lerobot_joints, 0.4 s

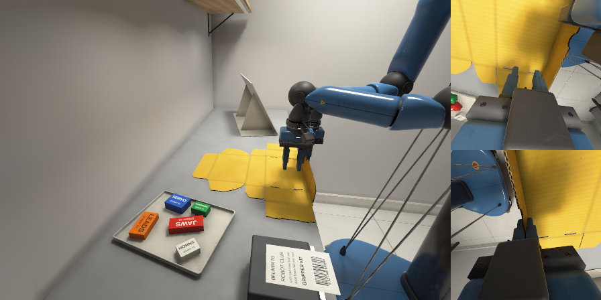R joints -24 6 85 1 -93 -66, 432 -59 40, -3 0 -100, 100 0 -3, 7. L joints -21 14 81 0 -95 -69, 494 57 74, 0 0 -100, -100 0 0, 32. Torso joints 786. Base. Camera 594 693 423, 16 -89 -44, -98 -18 0
{"right_j1.pos": -23.6, "right_j2.pos": 6.0, "right_j3.pos": 85.3, "right_j4.pos": 0.7, "right_j5.pos": -93.2, "right_j6.pos": -66.3, "right_grip.pos": 8, "left_j1.pos": -20.8, "left_j2.pos": 14.0, "left_j3.pos": 80.9, "left_j4.pos": 0.2, "left_j5.pos": -94.9, "left_j6.pos": -69.0, "left_grip.pos": 34, "t1.pos": 785.5, "forward.pos": 0.0, "left.pos": 0.0, "turn_left.pos": 0.0}

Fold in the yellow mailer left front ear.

{"right_j1.pos": -27.5, "right_j2.pos": 4.0, "right_j3.pos": 87.4, "right_j4.pos": 1.4, "right_j5.pos": -93.9, "right_j6.pos": -62.5, "right_grip.pos": 0, "left_j1.pos": -12.7, "left_j2.pos": 3.4, "left_j3.pos": 100.6, "left_j4.pos": 0.7, "left_j5.pos": -103.5, "left_j6.pos": -76.9, "left_grip.pos": 0, "t1.pos": 785.4, "forward.pos": -0.1, "left.pos": 0.1, "turn_left.pos": 0.0}
